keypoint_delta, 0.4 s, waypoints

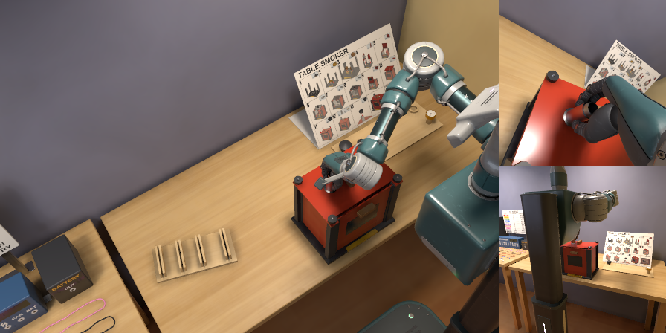R 129 1206 810, -4 100 4, -32 -5 94, 20, tips 15 30 124, 24 65 125, 6 64 125, -10 43 56, -21 38 54. Base. Camera 1477, -7 81 59, 100 9 0

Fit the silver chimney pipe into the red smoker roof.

R499503500495499514505500485t502523492i498487496m500489496r500500499l501501500 B500500500
